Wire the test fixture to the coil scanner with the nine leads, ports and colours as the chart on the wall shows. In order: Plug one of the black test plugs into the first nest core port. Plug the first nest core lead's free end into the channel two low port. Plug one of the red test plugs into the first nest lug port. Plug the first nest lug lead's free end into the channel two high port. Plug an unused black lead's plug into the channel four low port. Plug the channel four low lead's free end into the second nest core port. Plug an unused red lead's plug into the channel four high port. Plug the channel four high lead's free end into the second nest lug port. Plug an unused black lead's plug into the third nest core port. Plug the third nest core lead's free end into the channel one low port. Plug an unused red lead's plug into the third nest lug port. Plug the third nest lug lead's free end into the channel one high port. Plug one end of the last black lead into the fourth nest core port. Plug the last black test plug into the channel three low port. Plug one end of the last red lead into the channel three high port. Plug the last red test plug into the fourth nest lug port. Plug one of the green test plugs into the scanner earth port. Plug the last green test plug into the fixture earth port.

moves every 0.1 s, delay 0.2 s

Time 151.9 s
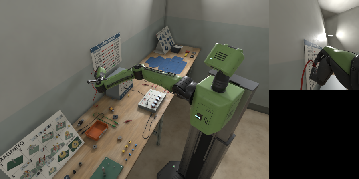C537 R424661536448541575538433564001t518534606i519556608m507545562r490544555e508643504

R498477494504500499500
R499488496
hold
R500499500
hold
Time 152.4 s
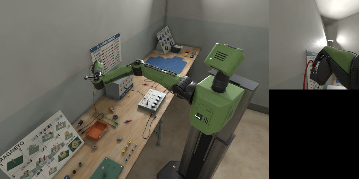C537 R423651533448537577538429559001t518534606i519556608m507545562r490544555e507638503

hold
R499487495502500499500
R497473490503499498500
R497460484503499498500
R498454479503498498500
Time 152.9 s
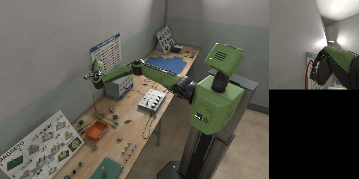C537 R422645531448536578536427558001t518534606i519556608m507545562r490544555e506635503

R499451476503497497500
R501451474502496497500
R503453472501494498500
R505454470501492499500
R507455469501490500500t501510495i501491494
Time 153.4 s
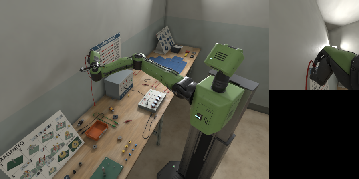C537 R422619518445536575528423557001t518534606i519556608m507545562r490544555e507622502

R509457469500489501500t501509496i501492495
R511458468500487503500t502511495i502490494
R513459468501485504500t502510495i502491494
R515461467501484505500t502512494i502489493
R517464467501483506500t502513493i502487492
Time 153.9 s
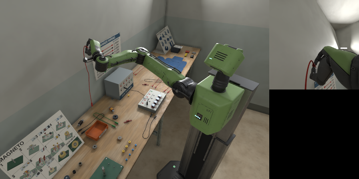C537 R427596500428533561517423562001t518534606i519556608m507545562r490544555e511615504

R518468467500482507500t502515491i503486490
R519473467500482507500t502517490i504484490
R519479466501482507500t502519488i504483488
R520484465501482507500
R520490464501482506500
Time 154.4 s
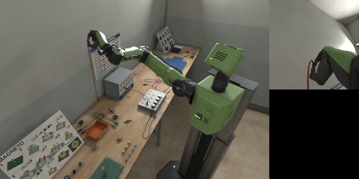C537 R437579481409523533505424565001t519534607i519556608m507545562r490544555e515616508

R520494463501482506500
R519497462501482505500
R518498461501481505500
R518499460502482505500
R517499460502482506500
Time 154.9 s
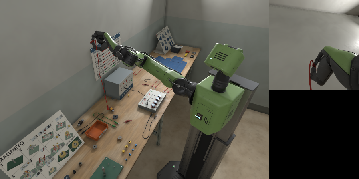C537 R448576460401513500490423563001t519534607i519556608m507545562r490544555e510628506

R516498460503482506500t501517489i504484489
R515497461504482506500t501516491i503486491m500501500
R514497462504483507500t500511494i502490494m500501499
R512496462505483508500t500509495i502492495
R513496464506483508500t500511494i502490494
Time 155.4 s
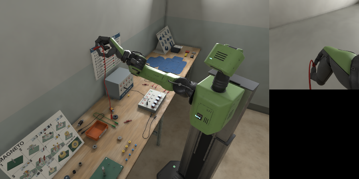C537 R457575437405503468479418553002t519534607i519556608m507545562r490544555e504638500

R513495465505483508500t500513493i502488493m500500501
R513495465505484508500t501515492i503487492
R511495466504484509500t501516491i502485490
R510495467504484509500t503517490i500483488
R511495470504484510500t504519488i504482487
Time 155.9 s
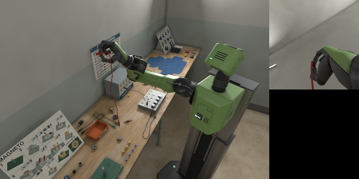C537 R464572417420494441479410538002t517534607i518557608m507546563r490544555e499647492

R513496472504483510500
R513497473503483510500
R513498475502484510500
R513499476502484510500
R513501478502484510500t502517489i503484488
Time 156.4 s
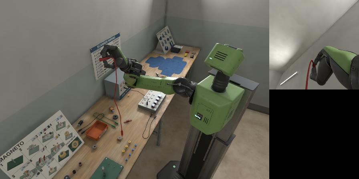C537 R472570402443485419486405527002t518534607i519556608m507546563r490544555e496654485

R513502481501484510500t502518489i503483488
R513503484500484511500t502517489i503484488
R512504486499484511500t502513493i502488492m500500499
R512506488499484510500t501509495i501492495
R512507491499485510500
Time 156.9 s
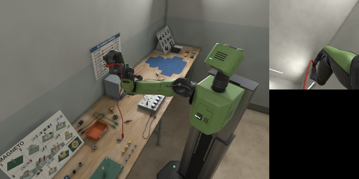C537 R480571391473477406498403524002t517534607i519556608m507546562r490544555e495663476

R512507494498487509500
R510507496498490507500t502509495m500500501
R508506497499492505500
R505504499499494504500
R503502500
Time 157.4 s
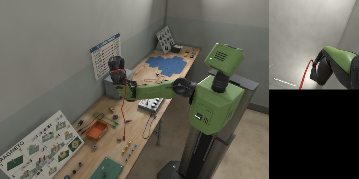C537 R486574388498472404507404527002t518534607i518556608m507546562r490544555e495668470

hold
hold
hold
hold
hold
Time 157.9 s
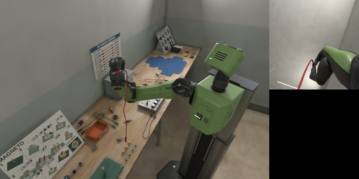C537 R487575388501472404508404528002t518534607i518556608m507546563r490544555e495669469

B500500497
B500500488
B500500474
B500500462
B500500451
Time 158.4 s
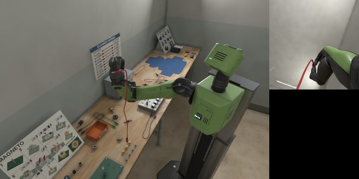C537 R486575392497472404509404528002t518534607i518556608m507546563r490544555e496669474

B500500442
B500500435
B500500429
R500499501 B500500425
B500500424
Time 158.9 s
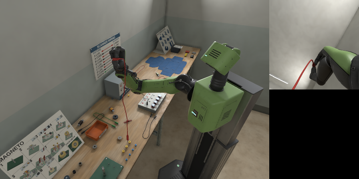C537 R481575421476472407515404525002t518534607i518556608m507546563r490544555e510669498

B500500425
R501500499 B500500427
B500500432
B500500438
B500500447
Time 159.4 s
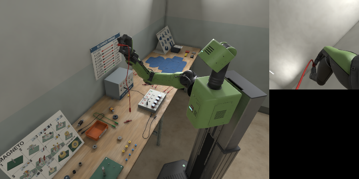C537 R485575458451472417521404520002t518534607i519556608m507546563r490544555e534669523

B500500458
B500500469
B500500481
R500500498
R500501498
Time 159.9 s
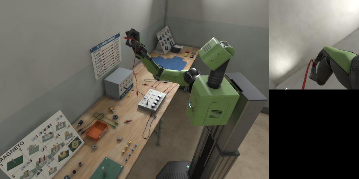C537 R491575476440472425524404517002t518534607i519556608m507546563r490544555e549669534

hold
hold
hold
Rt500509495
hold
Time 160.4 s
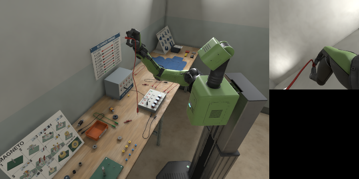C537 R491575476440472425524404516002t518534607i519556608m507546563r490544555e549669534

hold
hold
R500502500
R500509500e500509500
R500515500e500515500
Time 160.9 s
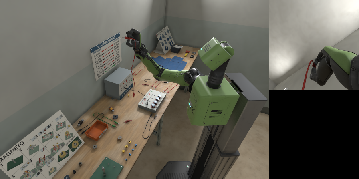C537 R491575476440472425524404517002t518534607i518556608m507546563r490544555e549670534

R500518500e500518500
R500514500e500514500
Re500506501
R501501499
hold
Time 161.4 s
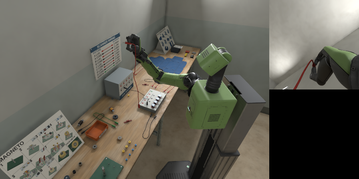C537 R491582476440472425524404517002t518534607i518556608m507546563r490544555e549677534

hold
hold
hold
hold
hold
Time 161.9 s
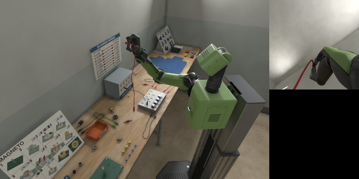C537 R491583476440472425524404516002t518534607i518556608m507546563r490544555e549677534

hold
hold
hold
hold
hold
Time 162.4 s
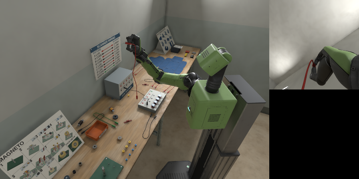C537 R491583476440472425524404516002t518534607i518556608m507546563r490544555e549677534

hold
hold
hold
hold
hold
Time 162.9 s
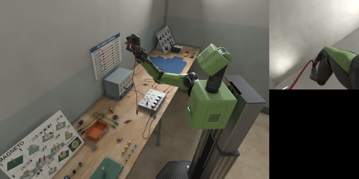C537 R491583475440472425524404516002t518534607i518556608m507546563r490544555e549677534

hold
hold
hold
hold
hold
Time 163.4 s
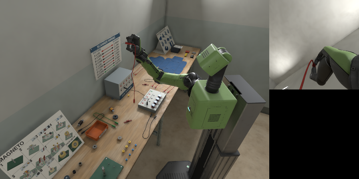C537 R491583475440472425524404516002t518534607i518556608m507546563r490544555e549677534

hold
hold
hold
hold
hold
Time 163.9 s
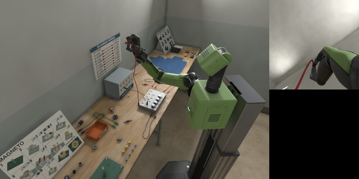C537 R491583475440472425524404516002t518534607i518556608m507546563r490544555e549677534

hold
hold
hold
hold
hold
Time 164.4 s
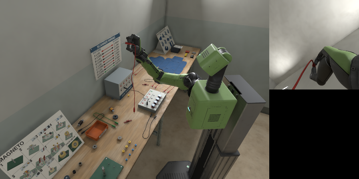C537 R491583475440472425524404516002t518534607i518556608m507546563r490544555e549677534

hold
hold
hold
hold
hold
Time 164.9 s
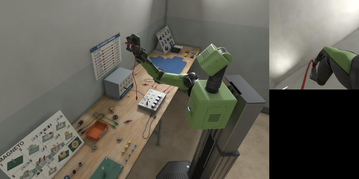C537 R491583475440472425524404516002t518534607i518556608m507546563r490544555e549677534

hold
hold
hold
hold
hold
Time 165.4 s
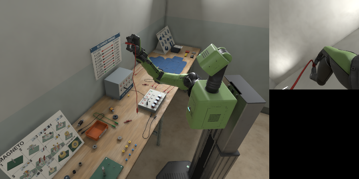C537 R491583475440472425524404516002t518534607i518556608m507546563r490544555e549677534

hold
hold
hold
hold
hold
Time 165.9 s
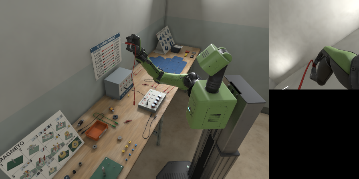C537 R491583475440472425524404516002t518534607i518556608m507546563r490544555e549677534

hold
hold
hold
hold
hold
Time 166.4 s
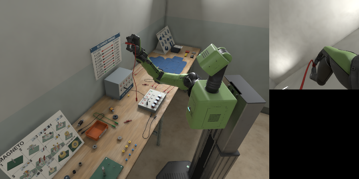C537 R491583475440472425524404516002t518534607i518556608m507546563r490544555e549677534

hold
hold
hold
hold
hold
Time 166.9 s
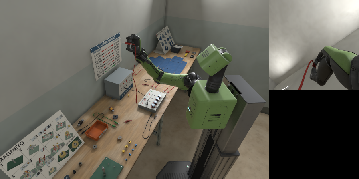C537 R491583475440472425524404516002t518534607i518556608m507546563r490544555e549677534

hold
hold
hold
hold
hold
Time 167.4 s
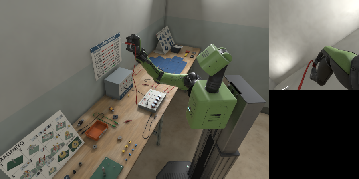C537 R491583475440472425524404516002t518534607i518556608m507546563r490544555e549677534

hold
hold
hold
hold
hold
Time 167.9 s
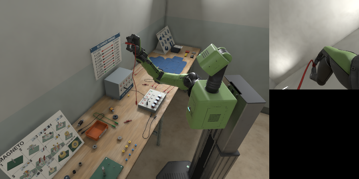C537 R491583475440472425524404516002t518534607i518556608m507546563r490544555e549677534

hold
hold
hold
hold
hold
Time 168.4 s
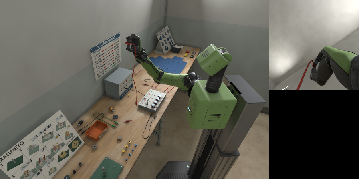C537 R491583475440472425524404516002t518534607i518556608m507546563r490544555e549677534

hold
hold
hold
hold
hold
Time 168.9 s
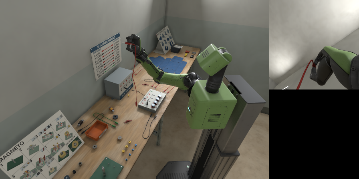C537 R491583475440472425524404516002t518534607i518556608m507546563r490544555e549677534

hold
hold
hold
hold
hold
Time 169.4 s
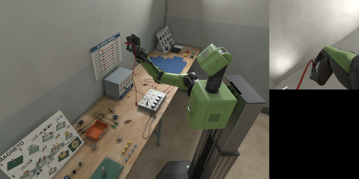C537 R491583475440472425524404516002t518534607i518556608m507546563r490544555e549677534

hold
hold
hold
hold
hold
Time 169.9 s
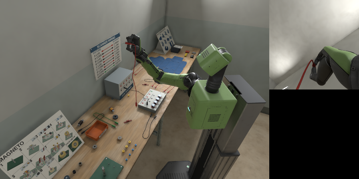C537 R491583475440472425524404516002t518534607i518556608m507546563r490544555e549677534

hold
R500512496503498498500
R499526491506496495500
R499538488507494493500
R500545486509493491500
R501549487510492490500t500510494i502491495
